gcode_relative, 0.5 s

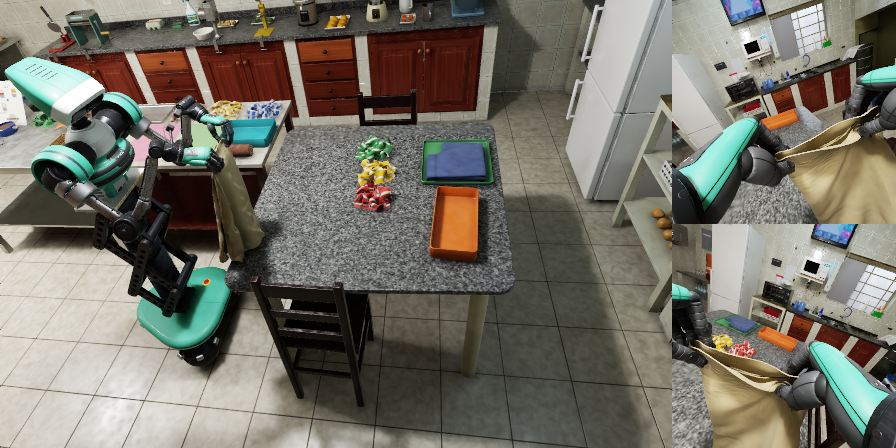R 544 -70 1225, 28 38 -88, 95 0 30, 1, tips 13 40 124, 21 54 127, 4 57 125, -12 52 120, -28 51 110. L 535 60 1231, 30 -38 -88, -95 -1 -32, 0, tips 16 -37 125, 22 -51 126, 4 -49 125, -13 -46 122, -27 -49 110. Base. Camera 1276 -1326 2109, -18 71 -68, 98 13 -13

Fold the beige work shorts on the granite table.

T1 G91 G1 X-0.2 Y-0.2 Z39.3 A-0.2 B0.5 C0.0 S0.0
T2 G91 G1 X0.6 Y0.1 Z40.5
